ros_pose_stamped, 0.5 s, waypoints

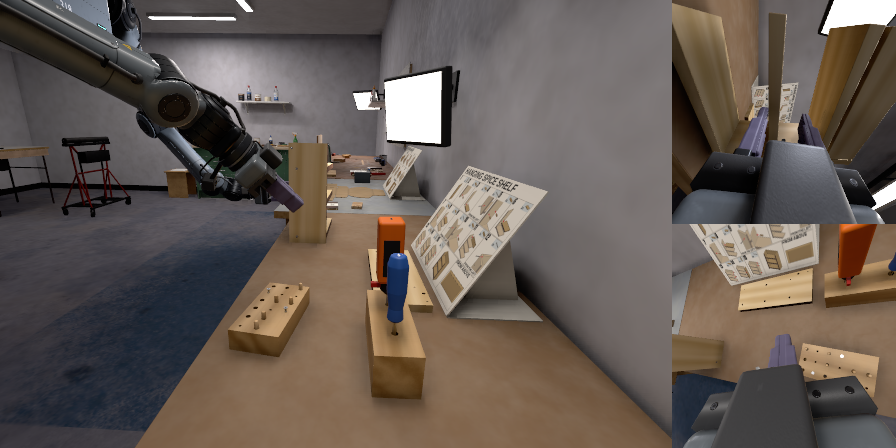R 512 -255 1088, 68 22 -70, 1 -96 -29, 0. L 514 316 1004, 95 -31 3, -5 -4 100, 45. Base. Camera 487 -873 1227, 16 95 -28, 99 -17 2
right_pose: {position: {x: 0.5123, y: -0.2551, z: 1.0876}, orientation: {x: -0.920, y: 0.050, z: -0.362, w: 0.138}}
right_gripper: {position: 0.0000}
left_pose: {position: {x: 0.5145, y: 0.3165, z: 1.0040}, orientation: {x: 0.573, y: 0.393, z: 0.436, w: 0.571}}
left_gripper: {position: 0.0448}
base: {forward: 0.0000, left: 0.0000, turn_left: 0.000}

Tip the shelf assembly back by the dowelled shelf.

right_pose: {position: {x: 0.5121, y: -0.2553, z: 1.0876}, orientation: {x: -0.920, y: 0.050, z: -0.362, w: 0.138}}
left_pose: {position: {x: 0.5177, y: 0.3103, z: 0.9885}, orientation: {x: 0.543, y: 0.452, z: 0.426, w: 0.565}}
base: {forward: 0.0002, left: 0.0000, turn_left: 0.000}
